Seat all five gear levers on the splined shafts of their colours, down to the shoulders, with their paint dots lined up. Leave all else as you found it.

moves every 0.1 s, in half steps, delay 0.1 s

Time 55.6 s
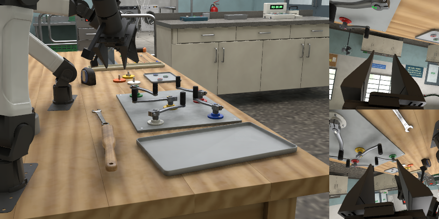C517 R466545514514581557403499526050 L476554585579556523471502596040

hold
hold
hold
hold
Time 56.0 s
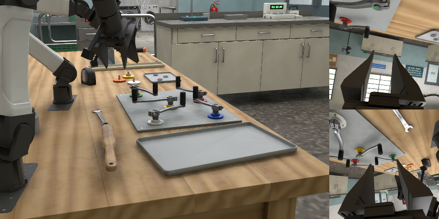C517 R466545514514581557403499526050 L476554585579556523471502596040

hold
hold
hold
hold
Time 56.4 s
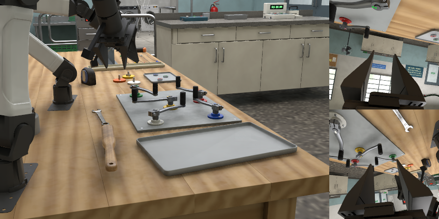C517 R466545514514581557403499526050 L476554585579556523471502596040

done
